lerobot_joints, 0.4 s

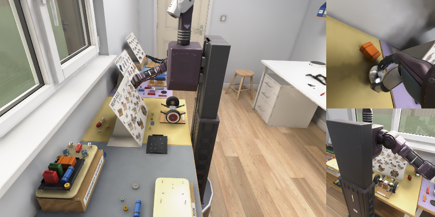R joints 7 60 -35 101 16 -60 78, 429 -374 23, 0 0 -100, 82 -57 0, 47, tips 13 11 104, 20 70 105, 5 70 105, -8 35 49, -18 34 45. Torso joints 698. Base. Camera 100 983 734, 3 -86 -50, -100 -6 3
{"j1.pos": 6.8, "j2.pos": 59.9, "j3.pos": -34.6, "j4.pos": 100.9, "j5.pos": 16.0, "j6.pos": -59.9, "j7.pos": 77.7, "grip.pos": 58, "thumb_x.pos": 12.9, "thumb_y.pos": 10.6, "thumb_z.pos": 104.3, "index_x.pos": 20.1, "index_y.pos": 69.7, "index_z.pos": 105.2, "middle_x.pos": 4.9, "middle_y.pos": 70.4, "middle_z.pos": 104.9, "ring_x.pos": -8.0, "ring_y.pos": 34.6, "ring_z.pos": 49.2, "little_x.pos": -17.9, "little_y.pos": 33.7, "little_z.pos": 44.9, "t1.pos": 697.5, "forward.pos": 0.0, "left.pos": 0.0, "turn_left.pos": 0.0}

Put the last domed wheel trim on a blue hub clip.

{"j1.pos": 7.9, "j2.pos": 63.8, "j3.pos": -34.4, "j4.pos": 105.7, "j5.pos": 19.3, "j6.pos": -62.9, "j7.pos": 78.4, "grip.pos": 40, "thumb_x.pos": 12.6, "thumb_y.pos": 17.4, "thumb_z.pos": 104.3, "index_x.pos": 19.8, "index_y.pos": 66.0, "index_z.pos": 105.2, "middle_x.pos": 4.9, "middle_y.pos": 66.9, "middle_z.pos": 104.3, "ring_x.pos": -8.1, "ring_y.pos": 34.7, "ring_z.pos": 48.8, "little_x.pos": -17.6, "little_y.pos": 33.8, "little_z.pos": 44.9, "t1.pos": 699.0, "forward.pos": -0.2, "left.pos": 0.0, "turn_left.pos": 0.0}
